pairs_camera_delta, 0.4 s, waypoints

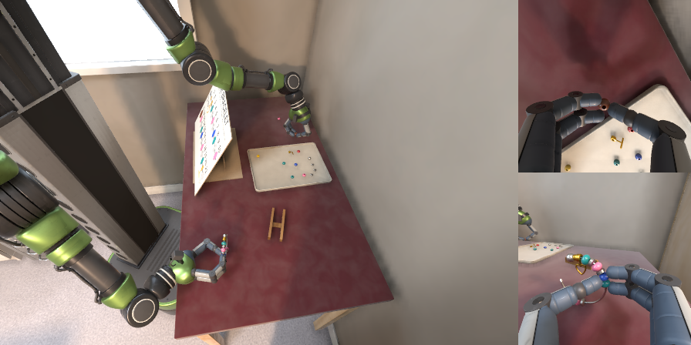R -94 233 672, 96 -21 19, 28 63 -72, 5, tips 0 -12 129, 12 11 130, -12 11 130. L 160 -162 1054, -3 63 78, 80 48 -35, 5, tips 0 13 129, 12 -13 131, -12 -7 130. Base. Camera 732, 2 -64 -77

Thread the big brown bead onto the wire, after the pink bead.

R: position x=+0 y=+0 z=+0 grip=-5 thumb thumb_x=+0 thumb_y=+3 thumb_z=-2 index index_x=+0 index_y=-5 index_z=-3 middle middle_x=+0 middle_y=-3 middle_z=-1 | L: position x=+0 y=+11 z=-71 rotation rx=+11.7 ry=+12.2 rz=+11.0 grip=-5 thumb thumb_x=+0 thumb_y=-2 thumb_z=-1 index index_x=+0 index_y=+4 index_z=-1 middle middle_x=+0 middle_y=+0 middle_z=+0 | base forward=+0 left=+0 turn_left=+0.0
